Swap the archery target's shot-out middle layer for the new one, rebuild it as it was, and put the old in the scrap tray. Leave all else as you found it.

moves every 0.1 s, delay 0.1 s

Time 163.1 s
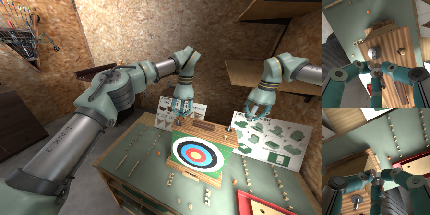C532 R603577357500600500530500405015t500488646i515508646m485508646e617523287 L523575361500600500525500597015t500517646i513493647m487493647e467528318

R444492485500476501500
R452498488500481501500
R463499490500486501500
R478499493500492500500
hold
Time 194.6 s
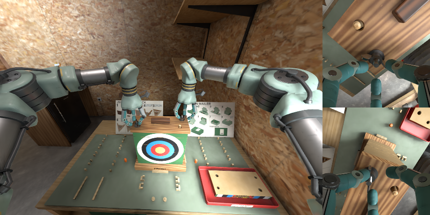C532 R530584369500600499486499401034t500483644i523513647m469508647e575526314 L466584355500600500597500477031t500525647i519487646m480488646e410527312

R529491490500490500500t500491503m509507500 L464496502500481500500m499499500
R540503485500490500500t500491503m512510500 L454509504500479500500
R546513481500490500500t500494502m510508500 L451521505500477500500
R546526480500489500500m506504500 L455535505500476500500
R542536480499490500500 L463547504500476501500
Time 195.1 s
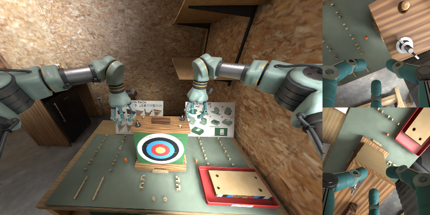C532 R545583364500600500506500400036t500475646i523513647m476512647e592525308 L448585357500600500599500512036t500526647i523487646m478487647e397530306

R533546483499489500500 L474556503500476501500
R524553487500490500500 L483562502500477501500
R514558492500490500500 L492565500500478500500
R507561495500490500500 L497567499501479500500
R502563497500490500500 L499567499501478500500
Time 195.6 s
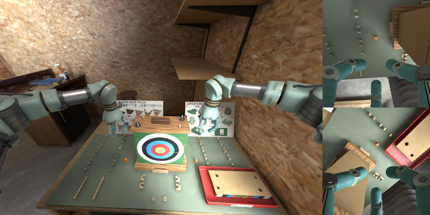C532 R557602359500600500520500402036t500474646i523513647m478513647e602535306 L439608359500600499590501543036t500526647i523487646m478487647e392544307

R501564498500490500500 L500567499501478500500
R500564498501491500500 L500567498500478500500
R500564498501491500500 L501567498501479500500
R500563498501491500500 L500564498501480500500
R500563498500490500500 L501559498501482500500
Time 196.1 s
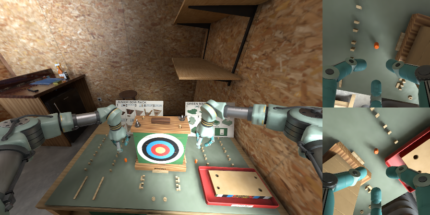C532 R557631359500600500534500406036t500474646i523513647m478513647e603552308 L439639359500600499571501570036t500526647i523487646m478487647e392562308

R500558498500491500500 L500547499500485500500
R500551498500492500500 L500534499500489500500
R501537499501494500500 L500518499
R500524498 L501507498501497500500
R500511498 L501500498
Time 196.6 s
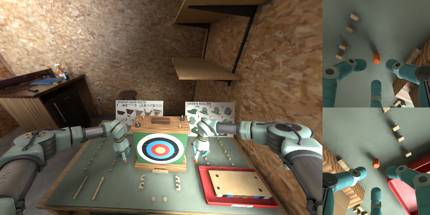C532 R557656359500600499546499411036t500474646i523513647m478513647e600567310 L438659359500600499555501584036t500526647i523487646m478487647e395575308

hold
hold
hold
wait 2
R500498500
hold
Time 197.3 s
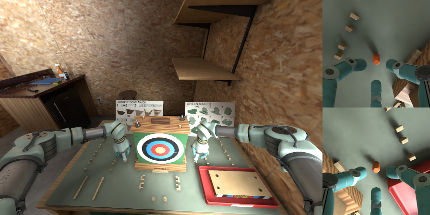C532 R557659359500600500547500412036t500474646i523513647m478513647e599569310 L439659359500600500554500584036t500526647i523487646m478487647e395576308

R500498500
hold
hold
R500502499 L500502499
R500506498 L500506499
R500513498 L500513499
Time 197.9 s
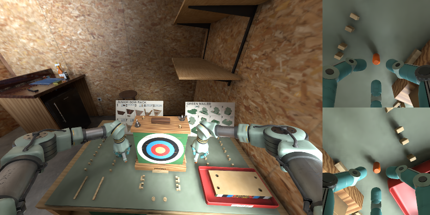C532 R557660359500600500547500412036t500474646i523513647m478513647e599570310 L439660359500600500554500584036t500526647i523487646m478487647e395576308

R500518497t500504500i496498500m504498500 L500517499t500496500i497502500m504502500
R500521497m505497500 L500520499t500495500i496502500m505503500
R499520498t500504500i496497500 L499520499t500495500i496502500
R500515499t500504500i496497500m505497500 L500515499t500495500i496502500m505503500
R499510498t500504500i496497500m505497500 L500510498t500495500i496502500m505503500
